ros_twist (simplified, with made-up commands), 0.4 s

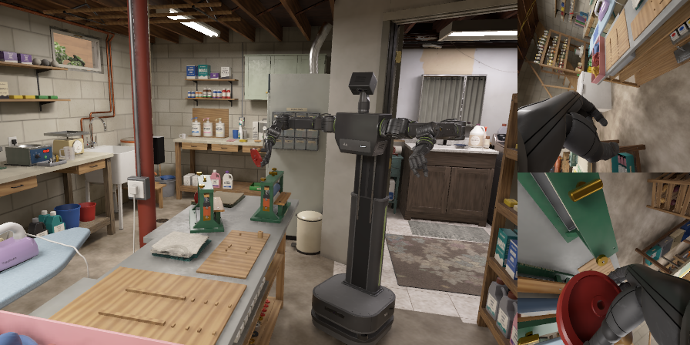R 559 -349 342, 87 -33 -36, 2 76 -65, 81, tips 14 -22 98, 18 96 101, 3 94 103, -10 90 102, -23 87 86. L 559 534 392, 20 46 -86, -94 33 -4, 17, tips 12 -19 105, 13 -60 105, 5 -37 62, -8 -34 55, -18 -33 50. Base. Camera 1962 1024 667, -70 -68 -20, -70 72 2

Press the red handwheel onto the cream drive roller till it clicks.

right_twist: {linear: {x: -0.095, y: -0.109, z: 0.022}, angular: {x: -0.90, y: -0.10, z: 0.52}}
right_gripper: {position: 0.081}
right_thumb: {thumb_x: 0.000, thumb_y: 0.000, thumb_z: 0.000}
right_index: {index_x: 0.000, index_y: 0.000, index_z: 0.000}
right_middle: {middle_x: 0.000, middle_y: 0.000, middle_z: 0.000}
right_ring: {ring_x: 0.000, ring_y: 0.000, ring_z: 0.000}
right_little: {little_x: 0.000, little_y: 0.000, little_z: 0.000}
left_twist: {linear: {x: 0.000, y: -0.001, z: 0.000}, angular: {x: 0.00, y: 0.00, z: 0.00}}
left_gripper: {position: 0.017}
left_thumb: {thumb_x: 0.000, thumb_y: 0.000, thumb_z: 0.000}
left_index: {index_x: 0.000, index_y: 0.000, index_z: 0.000}
left_middle: {middle_x: 0.000, middle_y: 0.000, middle_z: 0.000}
left_ring: {ring_x: 0.000, ring_y: 0.000, ring_z: 0.000}
left_little: {little_x: 0.000, little_y: 0.000, little_z: 0.000}
cmd_vel: {linear: {x: 0.000, y: 0.000}, angular: {z: 0.000}}
